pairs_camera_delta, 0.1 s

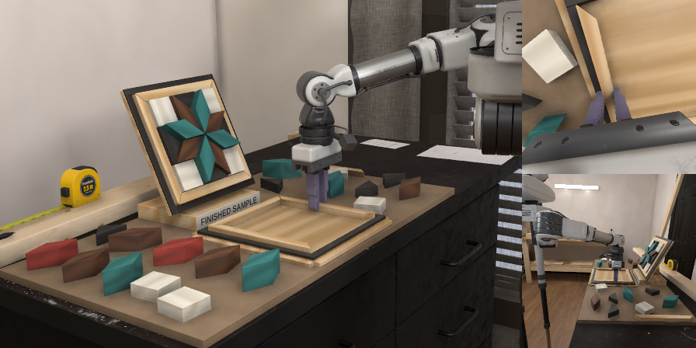R 113 54 1428, 3 97 26, -60 22 -77, 18. Base. Camera 460, -4 -97 -25

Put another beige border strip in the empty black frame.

position x=+0 y=+0 z=+0 grip=+15
